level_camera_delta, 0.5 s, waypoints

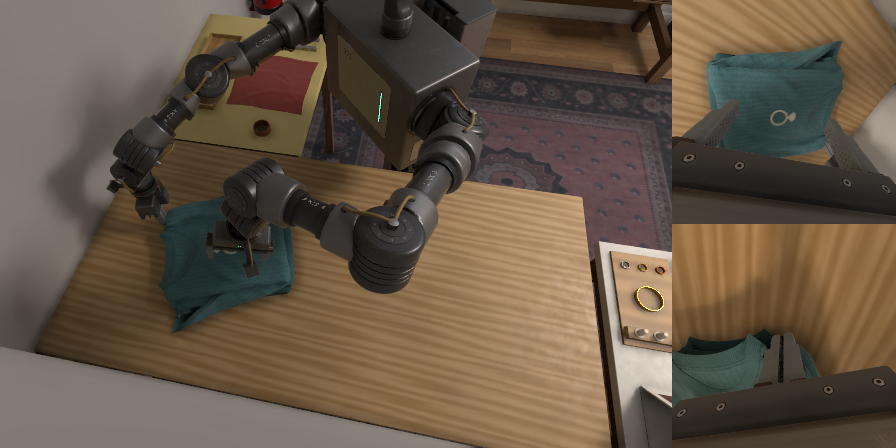R -529 959 514, -2 98 -17, -17 17 97, 2. L -244 790 329, -33 94 -1, -94 -33 -4, 105. Base. Camera 1016, -2 89 46, 100 3 0

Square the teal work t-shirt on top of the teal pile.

R501499481496501499498 L500500500 B500500500
